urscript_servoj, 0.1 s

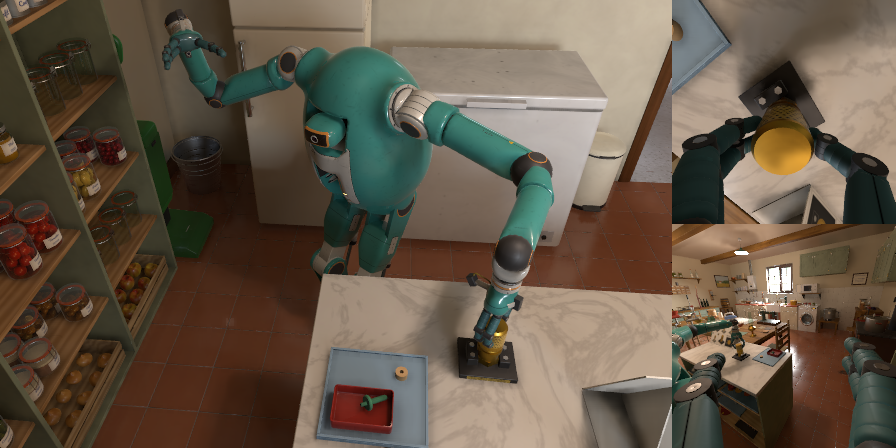R joints 42 55 32 118 -60 76 -104, 382 -232 513, 34 94 -7, 94 -34 1, 126, tips 0 -75 146, 12 74 147, -12 74 147. L joints -18 79 31 81 -98 90 164, 253 690 108, 0 1 -100, -100 -6 0, 46, tips 0 32 145, 12 -31 146, -12 -32 146. Torso joints 469. Base. Camera 1023 1030 1047, -52 -58 -63, -74 68 -2
servoj([0.7289, 0.9654, 0.5591, 2.0551, -1.0546, 1.3240, -1.8200]) # right
rq_move(0) # right
set_thumb([0.000, -0.075, 0.146]) # right
set_index([0.012, 0.074, 0.147]) # right
set_middle([-0.012, 0.074, 0.147]) # right
servoj([-0.3228, 1.3852, 0.5374, 1.4107, -1.7051, 1.5686, 2.8628]) # left
rq_move(163) # left
set_thumb([0.000, 0.032, 0.145]) # left
set_index([0.012, -0.031, 0.146]) # left
set_middle([-0.012, -0.032, 0.146]) # left
set_torso([0.469])
set_base([0.000, 0.000, 0.0000])

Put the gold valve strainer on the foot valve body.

servoj([0.7328, 0.9677, 0.5575, 2.0551, -1.0550, 1.3228, -1.8184]) # right
servoj([-0.3201, 1.3889, 0.5190, 1.4046, -1.6957, 1.5625, 2.7264]) # left
rq_move(192) # left
set_thumb([0.000, -0.002, 0.132]) # left
set_index([0.012, -0.005, 0.138]) # left
set_middle([-0.012, -0.004, 0.137]) # left
set_base([0.000, 0.000, -0.0002])
